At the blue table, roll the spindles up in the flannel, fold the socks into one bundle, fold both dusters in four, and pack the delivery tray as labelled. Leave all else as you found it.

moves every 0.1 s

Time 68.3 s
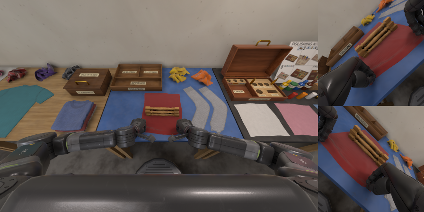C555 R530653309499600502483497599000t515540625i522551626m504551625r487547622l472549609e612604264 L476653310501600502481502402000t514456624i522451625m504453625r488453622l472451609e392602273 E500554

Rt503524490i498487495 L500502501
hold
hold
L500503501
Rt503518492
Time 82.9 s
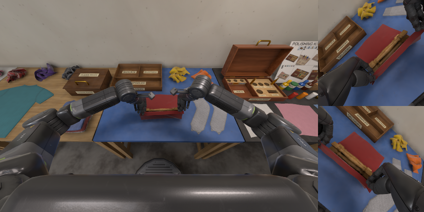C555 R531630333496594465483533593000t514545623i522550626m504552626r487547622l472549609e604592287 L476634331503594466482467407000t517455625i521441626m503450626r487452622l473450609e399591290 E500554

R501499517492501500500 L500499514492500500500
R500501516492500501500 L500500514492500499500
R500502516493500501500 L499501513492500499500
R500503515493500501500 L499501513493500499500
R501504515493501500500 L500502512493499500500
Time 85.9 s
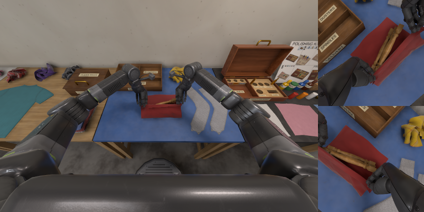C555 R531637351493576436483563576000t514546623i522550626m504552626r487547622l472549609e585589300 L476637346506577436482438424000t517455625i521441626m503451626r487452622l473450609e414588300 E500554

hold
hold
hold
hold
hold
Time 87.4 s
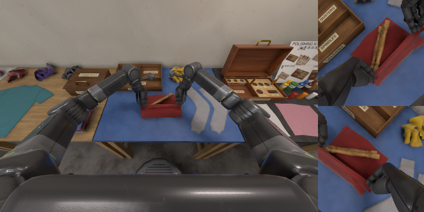C555 R531637351493576436483563576000t514546623i522550626m504552626r487547622l472549609e585589300 L476637346506577436482438424000t517455625i521441626m503451626r487452622l473450609e414588300 E500554

hold
hold
hold
hold
hold
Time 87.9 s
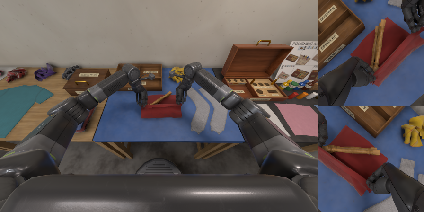C555 R531637351493576436483563576000t514546623i522550626m504552626r487547622l472549609e585589300 L476637346506577436482438424000t517455625i521441626m503451626r487452622l473450609e414588300 E500554

hold
hold
hold
hold
hold
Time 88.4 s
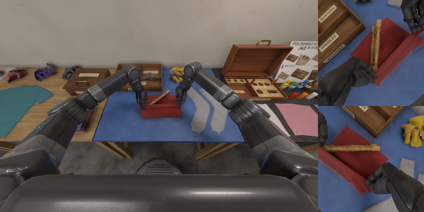C555 R531637351493576436483563576000t514546623i522550626m504552626r487547622l472549609e585589300 L476637346505577436482438424000t517455625i521441626m503451626r487452622l473450609e414588300 E500554

hold
hold
hold
hold
hold
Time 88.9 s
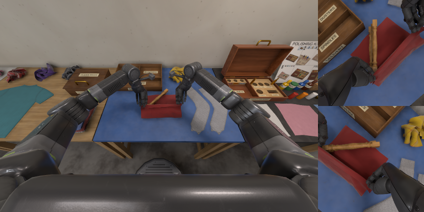C555 R531637351493576436483563576000t514546623i522550626m504552626r487547622l472549609e585589300 L476637346505577436482438424000t517455625i521441626m503451626r487452622l473450609e414588300 E500554

hold
L499500498
L499499498
L499498498
L500497498t500482493i500509497m501506497
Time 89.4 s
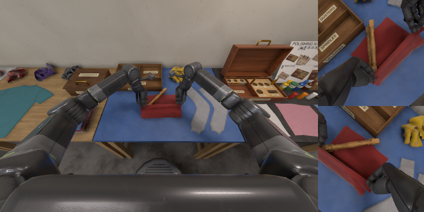C555 R531637351493576436483563576000t514546623i522550626m504552626r487547622l472549609e585589300 L476637345505577436482438424000t517455625i521441626m503451626r487452622l473450609e414588300 E500554

L500497499t499488496i500506498m501505498
hold
Lt499486495i499508497m501506497r500501500l500501500
hold
hold
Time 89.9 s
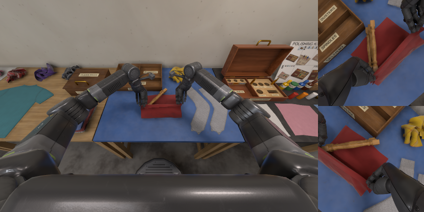C555 R531637351493576436483563576000t514546623i522550626m504552626r487547622l472549609e585589300 L476636345505577436482438424000t517455625i521441626m503450626r487453622l473451609e414588300 E500554

Lt499485494
L500499498m501507497
L500498497t499484494i499509497
hold
Lt499483494
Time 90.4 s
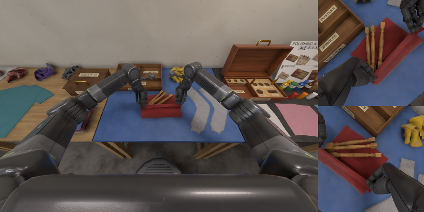C555 R531637351493576436483563576000t514546623i522550626m504552626r487547622l472549609e585589300 L476636345505577436482438424000t517454625i521441626m503451626r487453622l473451609e414588300 E500554

Li500510497
Lt500483493
Lt500482493
Li499511496m501507496
hold
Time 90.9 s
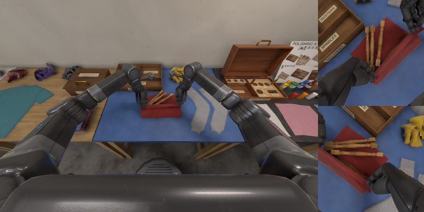C555 R531637351493576436483563576000t514546623i522550626m504552626r487547622l472549609e585589300 L476636345505577436482438424000t518454625i521440626m503451626r487453622l473451609e414588300 E500554

Lt499481492m501507496
Li499512496
Lt500480492
Lm501508496
hold
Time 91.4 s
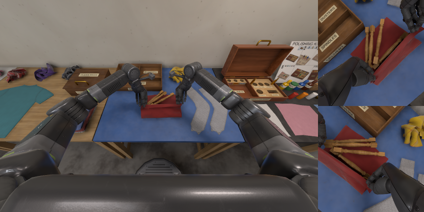C555 R531637351493576436483563576000t514546623i522550626m504552626r487547622l472549609e585589300 L476636345505577436482438424000t517454625i521440626m503451626r487453622l473451609e414588300 E500554

Lt500479491
hold
Li500513496
Lt500478491
hold
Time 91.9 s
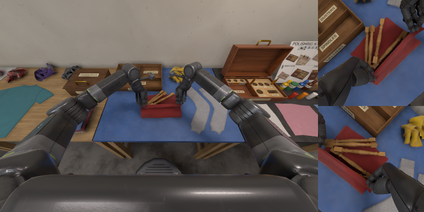C555 R531637351493576436483563576000t514546623i522550626m504552626r487547622l472549609e585589300 L476636345505577436482438424000t518454625i522440626m503453625r487453622l473451609e414588300 E500554

hold
hold
R500497497501500500500 L500499497501500500500
R500495494503500500500 L500498495503500500500i498514495
R500493492505500499500 L499496493504500500500
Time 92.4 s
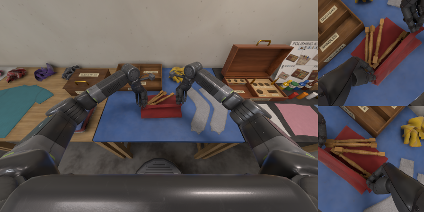C555 R531637350493578437483561577000t514546623i522550626m504552626r487547622l472549609e587590299 L476636344505578437482439423000t518453625i522440626m503454625r487453622l473451609e413588299 E500554

R500491491506499499500 L500495492505500501500
R500489489507499499500 L499495490507500501500e488498495
R500489486508500500500 L500496487508500500500
R500489483508500500500 L500495485509500500500
R499490481509500499500 L500495483509501501500
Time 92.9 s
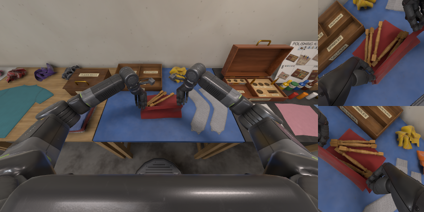C555 R531632344495585448483550585000t514546623i522550626m504552626r487547622l472549609e595591294 L476634339504585448482450415000t518453625i521440626m503454625r487453622l473451609e406588296 E500554

R499491480509499499500 L500495483509501501500
R500494478509499499500 L500497482509500500500
R500496478509500499500 L500498482509500500500
R499497477509500499500 L500499482509500501500
R499499477509500499500e514501487 L500500483509500501500
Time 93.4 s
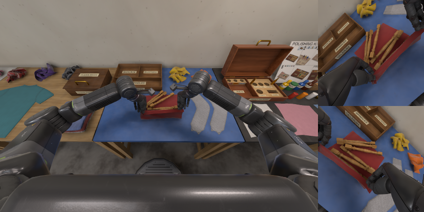C555 R531630334497593464484535592000t514545623i522550626m504552626r487547622l472549609e602592288 L476633331503593464482465408000t518453625i521440626m503454625r487453622l473451609e399590291 E500554

R500502477509499499500 L500502482509501501500
R500504478509499499500 L500504481509501500500
R500505478508500499500 L500505481509500500500
R499507479508500500500 L500505482508500501500
R499509480508500500500 L499506483508500501500
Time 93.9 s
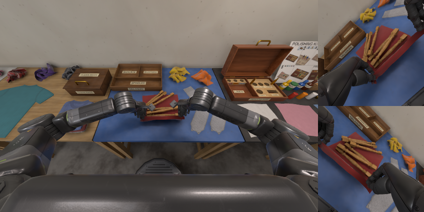C555 R531632324498598478484521596000t514545623i522550626m504552626r487547622l472549609e608594280 L476636323502598478482479404000t518453625i521440626m503454625r487453622l473451609e395593285 E500554

R500510481507500499500 L500507484507500501500
R500511481507500499500 L500508485507500500500
R500513483507500499500 L500508487507500500500e496505492
R499514484506500499500 L500509488506500501500
R499514485505500500500 L500510489505500501500
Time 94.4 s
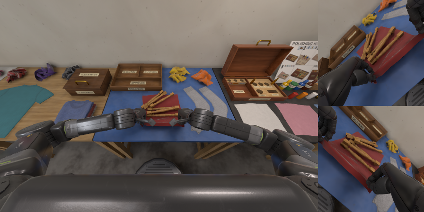C555 R531639315500600493484507598000t514545623i522550626m504552626r487547622l472549609e611599272 L476640316500600493482493402000t518453625i521440626m503454625r487453622l473451609e393596280 E500554

R500514487504500500500 L500510491504500500500
R500514490 L499510493503500500500
R500514492502500500500 L500509494
R500512493502500500500 L500508495502500500500
R500509494 L500507496
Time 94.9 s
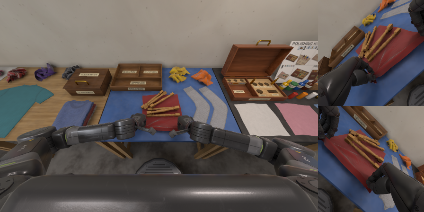C555 R531646310500600498484502599000t514545623i522550626m504552626r487547622l472549609e612602266 L476646312500600498482498402000t518453625i521439626m503454625r487453622l473451609e393599276 E500554

R500507495501500499500 L499505497501500500500
R500505497 L499504498501500500500
R500503498501500500500
Re501497501
L500499500
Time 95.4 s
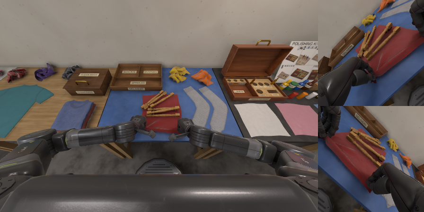C555 R531649308500600500484500599000t514545623i522550626m504552626r487547622l472549609e612602265 L476648311500600499482499402000t518453625i521439626m503454625r487453622l473451609e392600275 E500554

hold
hold
hold
R500499501
L500500501
hold
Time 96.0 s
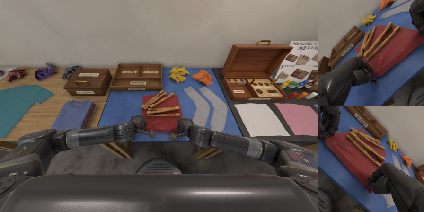C555 R531649308500600500484500599000t514545623i522550626m504552626r487547622l472549609e612602265 L476648311500600499482499402000t518453625i521439626m503454625r487453622l473451609e393600275 E500554

hold
hold
Rt503514494i498492496m500496497r500503500l500502500
Rt502498499i499504500m500506499r500510501l498509501
Rt502483501i500518500m500516499r500519501l499521501
Rt502475502i501521500m500521501r499527501l500522500
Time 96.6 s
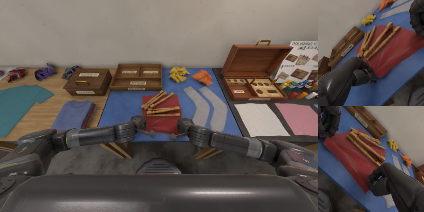C555 R531649308500600500484500599000t514543623i521555626m504558625r487556622l470558610e612602265 L476648312500600499482499402000t518453625i521439626m503454625r487453622l473451609e393600275 E500554

Rt501477502i500518500m500516501r500518499
Ri500510499r501510499l501507499
Ri499504500r501502499l501505499
hold
Rm500501499
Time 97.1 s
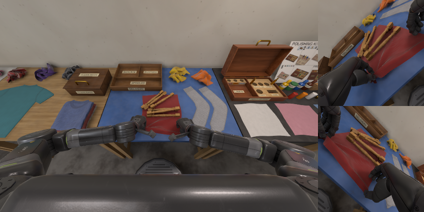C555 R531649308500600500484500599039t515520625i521574626m504574626r488574622l472576609e612602265 L476648312500600499482499402000t518453625i521439626m503454625r487453622l473451609e393600275 E500554

hold
hold
hold
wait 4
R499496501
R499489502
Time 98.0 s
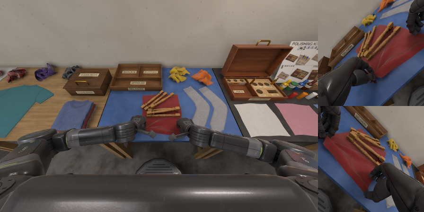C555 R531649308500600500484500599040t515519625i521574626m504574625r488574622l472576609e612602265 L476648312500600499482499402000t518453625i521439626m503454625r487453622l473451609e393600275 E500554

R498482504
R496476508
R490476515500499500500
R483483525
R478491532500499500500
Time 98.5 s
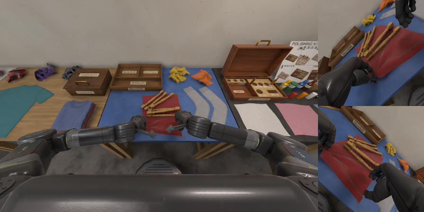C555 R527639315500600500483500598040t515519625i521574626m504574625r488574622l472576609e608602273 L476648312500600499482500402000t518453625i521439626m503454625r487453622l473451609e392600275 E500554

R476495534
R476497533500499500500e475500525
R477497533e475498525
R477497532501499500500
R476498533
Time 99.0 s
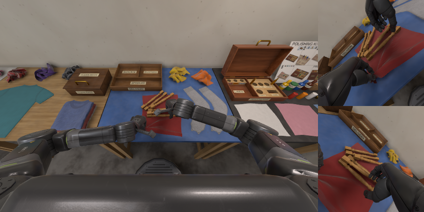C555 R514637333500600500481500598040t515519625i521574626m504574625r488574622l472576609e594602286 L476648311500600499482499402000t518453625i521439626m503454625r487453622l473451609e393601274 E500554

R479502529
R484511522500499500500
R491517513
R497517506
R500512500
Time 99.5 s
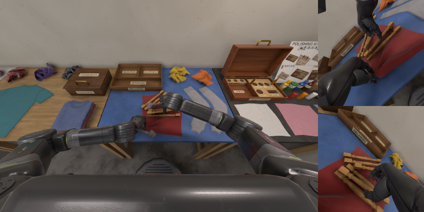C555 R507643343501600499480501598040t515519625i521574626m504574625r488574622l472576609e585604290 L476648311500600499482499402000t518453625i521439626m503454625r487453622l473451609e393600274 E500554

R501505498
R501501499
hold
hold
R501501498
R501503497501501501500
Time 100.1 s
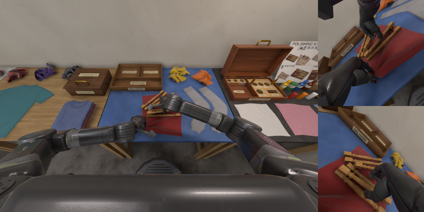C555 R507645343500600500480500598040t515519625i521574626m504574625r488574622l472576609e585604289 L476648311500600499482499402000t518453625i521439626m503454625r487453622l473451609e393600274 E500554

R501504496
R501503497500501500500
R501503497500502500500
R501503497
R501502498
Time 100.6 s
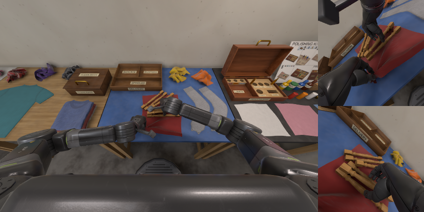C555 R507647342500600500482499598040t515519625i521574626m504574625r488574622l472576609e585606288 L476648311500600499482499402000t518453625i521439626m503454625r487453622l473451609e393600274 E500554

R501500499
hold
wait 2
Rt500504500i500496500m500498501r500497500l500496500
Rt500510500i500490500m500492501r500491500l500491500
Rt500513500i500486500m500488500r500488500l500487500
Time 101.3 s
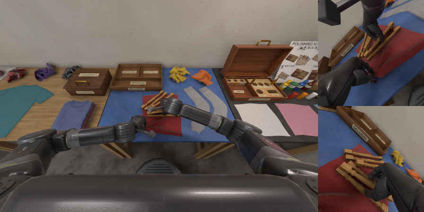C555 R507647341500600500482500598033t515523625i521571626m504572626r488571622l472573609e585606287 L476648311500600499482499402000t518453625i521439626m503454625r487453622l473451609e393600274 E500554

Rt500513500i500486500m500487500r500488500l500488500
Rt500505499i500493499m500494499r500494500l500495500
Rt500499499i500498499m500494499r500494500l500495500
Rt500506498i500495498m500499499r500494500l500494500
Rt501512497i500494498
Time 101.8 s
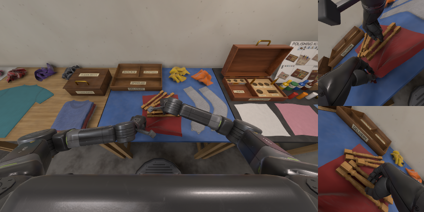C555 R507647341500600500482500598016t515529625i521560626m504560625r487558622l472558609e585606287 L476648311500600499482499402000t518453625i521439626m503454625r487453622l473451609e393600274 E500554

Rt501516496i500492498m500500499r500499499
Rm500498499r500498499
hold
Rt500513496i499491497r500498499
Rr501497499
hold
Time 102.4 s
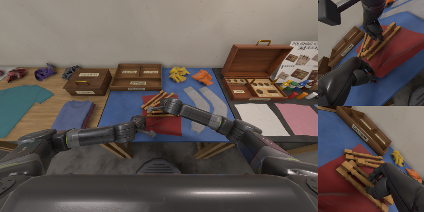C555 R507647341500600500482500598015t516531624i521561626m504561625r487558622l472556609e585606287 L476648311500600499482499402000t518453625i521439626m503454625r487453622l473451609e393600274 E500554

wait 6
R501499499
hold
hold
R500499499
hold
Rt499513497
R500498500500502500500
R500498500500504500500
R500498500500504500500
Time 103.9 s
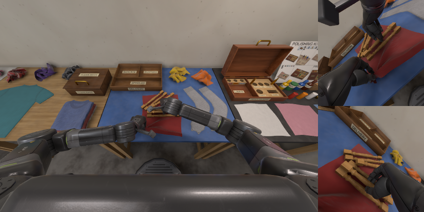C555 R507647341500600500485500599015t515531625i521561626m504561625r488558622l472556609e585606287 L476648311500600499482499402000t518453625i521439626m503454625r487453622l473451609e393600274 E500554

R500498500500504499500
R500499500500504499500
R500499500500504500500
R500499499500504500500e497499502
R500499499500504500500
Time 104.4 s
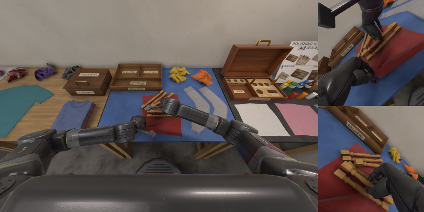C555 R507647342500600500492500600015t515531625i521561626m504561625r488558622l472556609e583607288 L476648311500600499482499402000t518453625i521439626m503454625r487453622l473451609e393600274 E500554

R500500500500503500500
R500500500
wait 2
R500499499
R500500499t499513496i500492498r500497498
R500501499
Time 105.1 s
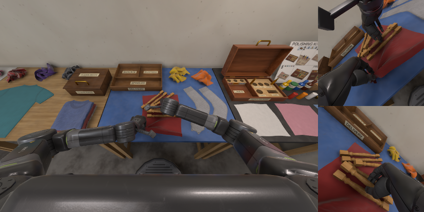C555 R507648342500600500495500600015t515531625i521561626m504561625r488558622l472556609e582607288 L476648311500600499482499402000t518453625i521439626m503454625r487453622l473451609e393601274 E500554

R501502499
hold
R501501500r500498499
R500501500
R500499499
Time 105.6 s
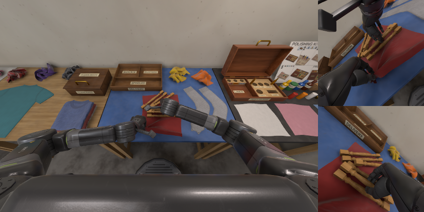C555 R507648342500600500495500600015t515531625i521561626m504561625r487559622l472556609e582608288 L476648311500600499482499402000t518453625i521439626m503454625r487453622l473451609e393601275 E500554

R501499500
hold
hold
hold
hold
R501498499t500511497i500494498r501498499
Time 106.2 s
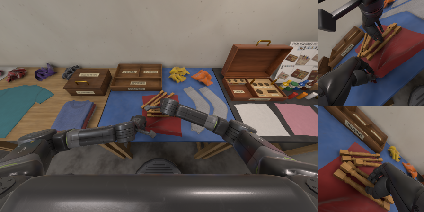C555 R507648342500600500495500600015t515531625i521561626m504561625r487559622l472556609e582608288 L476648311500600499482499402000t518453625i521439626m503454625r487453622l473451609e393600274 E500554

R501497499t500505499i500497499m500499500r500499500
R500496499500500501500t500499500i500501500m500501500r500501500
R500496500t500499500i500501500l500501500
Rt500498500i500502500m500502500r500502500l500503500
Rt500498500i500502500m500503500r500503500l500504500
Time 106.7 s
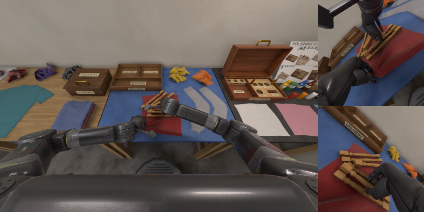C555 R507647342499600500495500600019t515529625i521562626m503562625r487561622l472558609e582607288 L476648311500600499482499402000t518453625i521439626m503454625r487453622l473451609e393600274 E500554

Rt500496500i500506500m500505500r500507500l500507500
Rt500492499i500510499m500510500r500511500l500512500
Rt500488499i500514499m500513500r500511500l500518500
Rt500485499i500516499m500514500r500514500l499519501
Rt500483500i500517500m501516501r500518500l499521500
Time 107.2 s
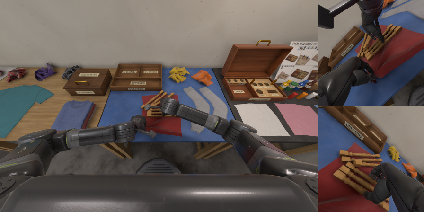C555 R507647342500600500495500600050t515514624i521580625m503578625r487577622l471580610e582607288 L476648311500600499482499402000t518453625i521439626m503454625r487453622l473451609e393600274 E500554

Rt500482500i500517500m501518500r501516501l501518497
Rt501484501i500517500m500520500r500519500l501516495
Rt500488500r500514499
Ri500506500m500507500
Rl500502499
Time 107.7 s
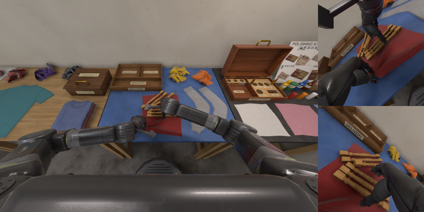C555 R507647342500600500495500600091t515494625i521600625m504600626r487600621l472600605e582607288 L476648311500600499482499402000t518453625i521439626m503454625r487453622l473451609e393600274 E500554

Rt500499500
hold
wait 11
R501502499t500504500i500495500m500496500r500494500l501496502
R501505499
R501506499m500496500
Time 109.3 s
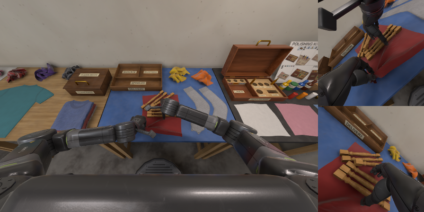C555 R507649342500600500495500600084t515497625i521595626m504597626r487595621l473597606e582608288 L476648311500600499482499402000t518453625i521439626m503454625r487453622l473451609e393600274 E500554

R500505499t500503500i500498500m500496500l500498501
R500506499t500501500i500499500m500499500
R500506499t500506501i500497501m500499500
R500506499500500499500t500499500i500501500
R500505499t500502500i500499500m500499500
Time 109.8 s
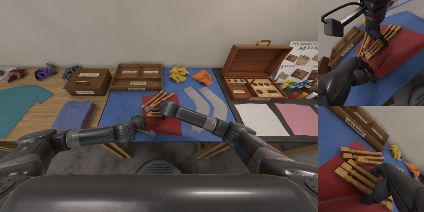C555 R507652341500600500495500600078t515501625i521593626m504595626r487594621l472595607e582609287 L476648311500600499482499402000t518453625i521439626m503454625r487453622l473451609e393600274 E500554

Rt500506500i500497500m500497500r500495500l500496502
R501500499t501510501i500495501
Rt500509500i500495500m500497499r500495500l500496502
Rt500495499i500502499m500501500r500503500l500503499
hold
